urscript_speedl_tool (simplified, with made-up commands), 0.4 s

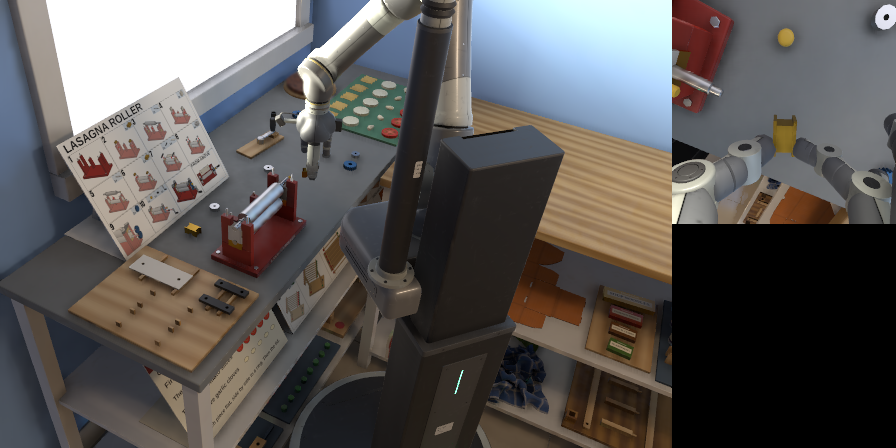R 11 911 1398, 0 100 1, 4 -1 100, 14, tips 0 -20 175, 30 99 175, 0 18 178, -30 96 176. Base. Camera 1870, 5 62 79, 100 -8 0

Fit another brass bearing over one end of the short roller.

speedl(in_tool([0.081, -0.151, -0.186, -0.04, 0.00, 0.65]), a=5)
rq_move(255)
set_thumb([0.000, 0.000, 0.000])
set_index([0.000, 0.000, 0.000])
set_middle([0.000, 0.000, 0.000])
set_ring([0.000, 0.000, 0.000])
set_base([0.000, 0.000, 0.000])
